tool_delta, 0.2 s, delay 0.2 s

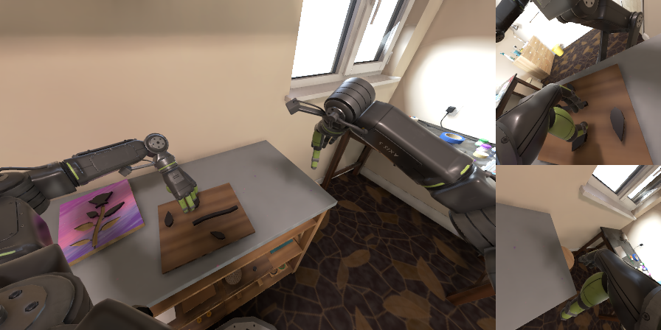R 210 303 419, 0 100 0, 33 0 94, 96, tips 15 -12 123, 21 106 124, 4 106 125, -13 107 122, -28 104 102. L -222 477 353, 0 100 0, -74 0 67, 26, tips 15 -26 124, 24 -67 125, 6 -67 126, -10 -40 66, -21 -39 60. Base. Camera 549, 0 64 77, 100 0 0

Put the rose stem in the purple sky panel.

R500500500500500500500 L437434512500500550499t500500500i500501500m501500499r500500500l500500500 B500500500
